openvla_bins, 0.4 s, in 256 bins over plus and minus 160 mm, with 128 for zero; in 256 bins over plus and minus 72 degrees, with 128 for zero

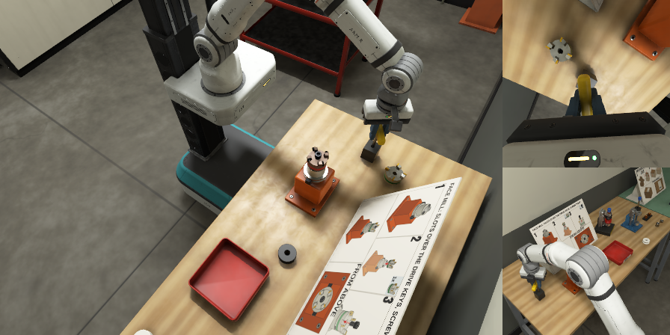R 353 -91 927, 8 53 85, -100 1 8, 17. Base. Camera 864, -8 -53 -84

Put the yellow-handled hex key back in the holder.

128 130 131 128 128 128 78 128 128 128
